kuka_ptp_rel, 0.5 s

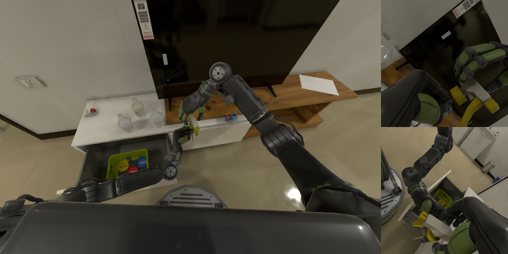R joints 55 13 -46 86 81 -96 -54, 438 5 690, 0 -1 -100, -38 92 -1, 46, tips 15 16 124, 21 77 125, 4 77 126, -13 78 122, -28 80 109. L joints 16 29 -72 99 96 54 21, 438 4 625, 59 -80 10, -80 -60 -8, 0, tips 15 -41 123, 21 -50 125, 4 -46 123, -12 -46 122, -27 -48 109. Torso joints 182. Base. Camera 93 3 1139, 57 2 -82, 4 -100 0

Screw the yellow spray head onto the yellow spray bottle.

R: GRIP(27.3)
R: SET_thumb({thumb_x 0.1, thumb_y 8.7, thumb_z -0.1})
R: SET_index({index_x 0.0, index_y -8.8, index_z 0.0})
R: SET_middle({middle_x 0.0, middle_y -11.3, middle_z -0.1})
R: SET_ring({ring_x 0.0, ring_y -11.4, ring_z 0.1})
R: SET_little({little_x 0.0, little_y -7.2, little_z 0.2})
L: SET_thumb({thumb_x -1.5, thumb_y 1.0, thumb_z 0.7})
L: SET_ring({ring_x -0.2, ring_y 1.0, ring_z -0.6})
